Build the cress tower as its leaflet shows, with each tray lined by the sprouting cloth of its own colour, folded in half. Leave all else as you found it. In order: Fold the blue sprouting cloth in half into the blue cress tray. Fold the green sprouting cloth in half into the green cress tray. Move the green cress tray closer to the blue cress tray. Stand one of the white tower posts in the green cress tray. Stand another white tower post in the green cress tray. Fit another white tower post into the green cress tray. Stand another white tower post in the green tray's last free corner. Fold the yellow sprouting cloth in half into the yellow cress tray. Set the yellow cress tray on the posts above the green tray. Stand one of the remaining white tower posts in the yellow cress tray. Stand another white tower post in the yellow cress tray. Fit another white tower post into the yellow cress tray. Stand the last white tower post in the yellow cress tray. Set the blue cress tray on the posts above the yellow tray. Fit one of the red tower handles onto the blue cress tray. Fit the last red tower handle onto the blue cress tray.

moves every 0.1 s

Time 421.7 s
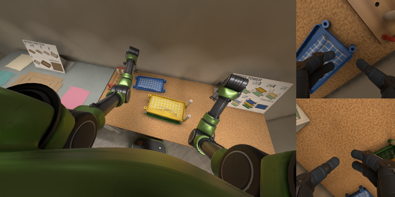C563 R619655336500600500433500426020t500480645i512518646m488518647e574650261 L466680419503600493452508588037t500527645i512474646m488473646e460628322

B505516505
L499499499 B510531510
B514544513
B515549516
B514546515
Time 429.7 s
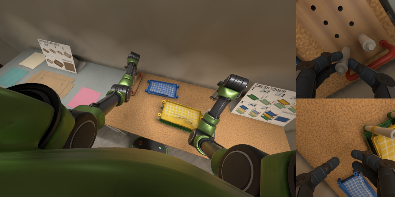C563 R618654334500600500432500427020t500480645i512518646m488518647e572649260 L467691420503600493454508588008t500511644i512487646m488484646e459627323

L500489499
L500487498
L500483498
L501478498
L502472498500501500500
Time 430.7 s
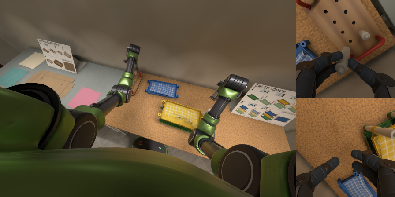C563 R618655334500600500432500427020t500480645i512518646m488518647e572649260 L469673419503600493455507589008t500511644i512487646m488484646e460627322

L512476490500504500500
L513479485500507500500t500481491m500522490
L515481478500509500500
L517482470500509500500
L520483461499509500500
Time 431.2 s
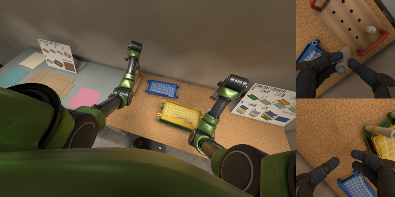C563 R618655334500600500432500427020t500480645i512518646m488518647e572649260 L475664413502600493462507592008t500511644i512487646m488485646e462630318

L522483455499510500500
L524485450499510500500t500478489i500519491m500524489
L525486446499510500500t500475486i500521489m500526487
L525488443500510500500t500472484i500523488m500528486
L525489441500510500500
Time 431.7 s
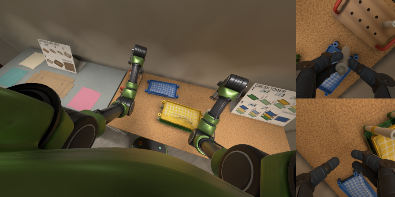C563 R618655334500600500432500427020t500480645i512518646m488518647e572649260 L485658393501600493475507597008t500511644i512487645m488485646e464639306

L525491441499510500500
L525493442499510500500
L524495444499510500500
L523497446499510499500
L523498447499510499500
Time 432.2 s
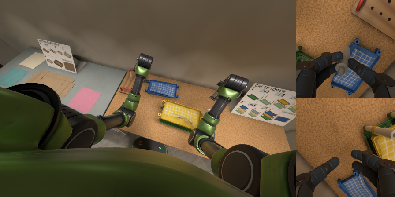C563 R618655334500600500432500427020t500480645i512518646m488518647e572649260 L494656373500600493488507599008t500511644i512487645m488485646e465646292

L524499446499509500500
L525499444499509500500
L525499441499509500500t500475487i500520490m500526487
L525499440500510500500t500478489i500518492m500524489
L525499440500510500500t500475487i500520490m500526487
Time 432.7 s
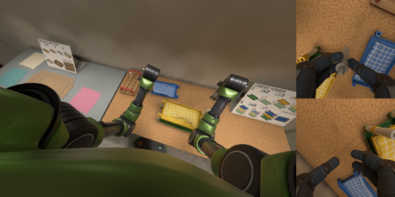C563 R618655334500600500432500427020t500480645i512518646m488518647e572649260 L505655348499600493502508600008t500511645i512487645m488485646e464651279

L525499441500510500500t500472484i500522488m500528485
L524499442499509499500t500475487i500520490m500526487
L522499445499509499500t500472485i500522489m500528486
L520499449499509499500t500472484
L518499455499509500500
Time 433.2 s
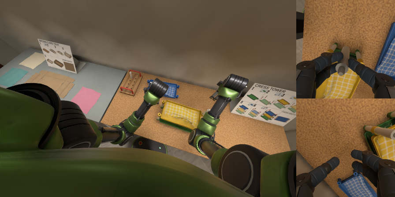C562 R618655335500600500432500427020t500480645i512518646m488518647e572649261 L515655326499600493515507599008t500511645i512488645m488485646e462653269

L516500461499510500500t500475487i500520491m500526487
L513500469499509500500t500476488i500519491
L510501476500508500500t500481491i500515493m500522490
L507504482
L504507487500503500500
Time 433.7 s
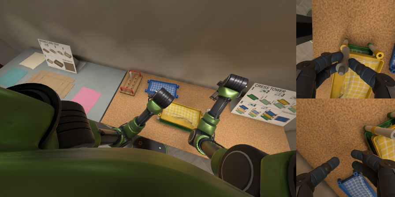C562 R618655335500600500432500427020t500480645i512518646m488518647e572649261 L520656313497600493527507596008t500512645i512487645m488485646e461654265

L502506492
L500504496
hold
hold
hold
hold
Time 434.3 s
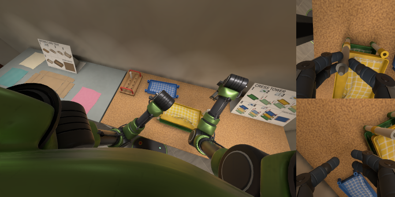C562 R618655335500600500432500427020t500480645i512518646m488518647e572649261 L521657312497600493528508596008t500512645i512487645m488485646e460654264

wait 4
L499504498
L500508498
L500510497
L499508498
L499505498
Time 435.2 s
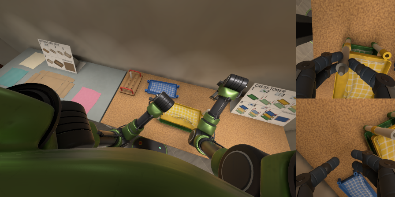C562 R618655335500600500432500427020t500480645i512518646m488518647e572649261 L521660311497600493528508596008t500512645i512487645m488485646e458654263

L499502499500500499500
hold
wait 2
L499500499
L499501500500500499500
L499503500500500498500
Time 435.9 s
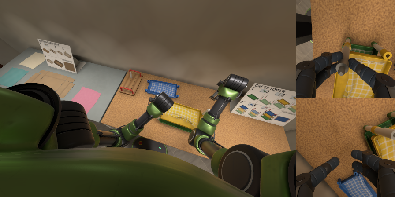C562 R618655335500600500432500427020t500480645i512518646m488518647e572649261 L521661311498600493528508596008t500512645i512487645m488485646e457654262

L499503500500500497500
L499503500
L500503500500500498500
hold
L499502499
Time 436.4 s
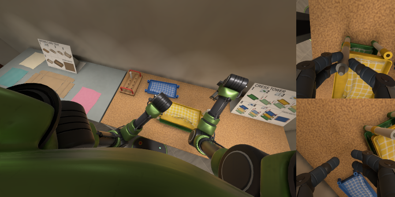C562 R618655335500600500432500427020t500480645i512518646m488518647e572649261 L522662311501600492528507596008t500512645i512487645m488485646e456654261

L499502499500500499500
L499503499
L499504499
L499504499
L499504499
